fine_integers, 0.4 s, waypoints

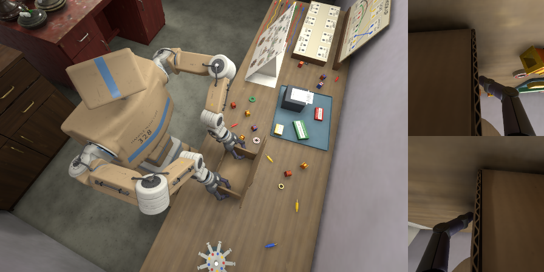R 520 -102 826, 65 1 -76, -4 100 -2, 4, tips 0 -11 145, 0 9 145. L 523 108 830, 68 0 -73, 2 100 1, 5, tips 0 11 146, 0 -11 145. Base. Camera 514 -291 1785, -20 39 -90, 91 42 -3
52014,-10198,82650,-599,24312,-110,360,0,-1081,14510,0,939,14501,52289,10790,82979,262,23893,49,493,0,1103,14560,0,-1050,14512,0,0,0

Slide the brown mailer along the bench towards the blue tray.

52002,-10191,81947,-589,24427,-72,0,0,338,13858,0,-1056,13495,52310,10719,82266,275,23870,52,0,0,145,14106,0,45,14064,20,16,1
